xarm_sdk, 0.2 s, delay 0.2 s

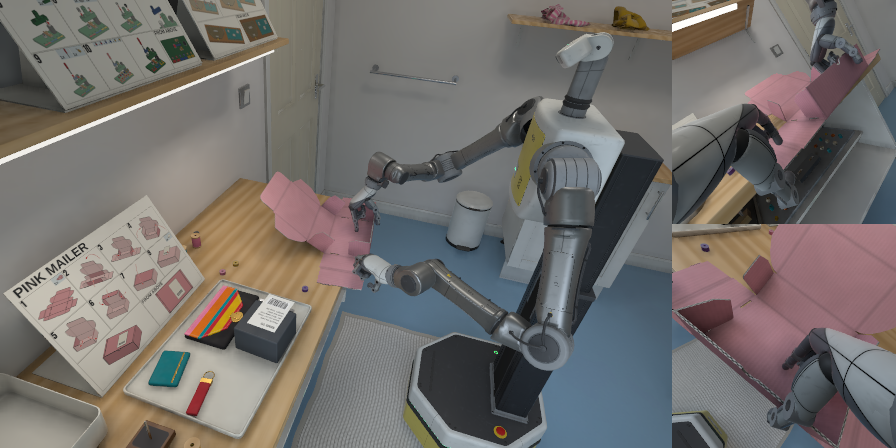R 566 -42 32, -37 7 -93, 89 30 -33, 45, tips 11 7 133, 15 88 139, 7 48 71, -11 46 63. L 511 226 12, 39 -24 -89, -79 41 -46, 28, tips 15 -20 122, 16 -81 124, 7 -47 80, -11 -43 71. Base. Camera 378 1204 851, 20 -81 -55, -96 -28 7
right.set_servo_cartesian([565.6, -42.3, 32.4, -160.3, -9.9, 105.0])
right.set_gripper_position(367)
right.move_thumb(11.5, 6.7, 133.3)
right.move_index(15.4, 87.7, 138.9)
right.move_middle(6.9, 47.7, 71.5)
right.move_ring(-10.8, 45.6, 63.3)
left.set_servo_cartesian([510.6, 226.0, 12.1, -152.8, -1.8, -118.1])
left.set_gripper_position(232)
left.move_thumb(14.6, -19.6, 122.3)
left.move_index(16.4, -81.5, 123.5)
left.move_middle(6.6, -46.8, 80.3)
left.move_ring(-10.9, -43.3, 71.4)
base.move(0.0, 0.0, 0.0)

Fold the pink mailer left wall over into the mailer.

right.set_servo_cartesian([563.1, -42.2, 20.5, -157.6, -10.0, 104.8])
right.set_gripper_position(251)
right.move_thumb(11.5, 15.3, 134.3)
right.move_index(16.4, 97.5, 137.9)
right.move_middle(6.9, 48.2, 68.5)
right.move_ring(-10.8, 46.3, 61.0)
left.set_servo_cartesian([538.2, 230.7, 10.6, -152.8, -1.8, -121.0])
left.set_gripper_position(231)
left.move_thumb(14.3, -19.8, 122.2)
left.move_index(16.0, -81.4, 123.5)
left.move_middle(6.6, -47.5, 80.0)
left.move_ring(-10.9, -43.6, 70.9)
base.move(0.0, -0.1, 0.0)
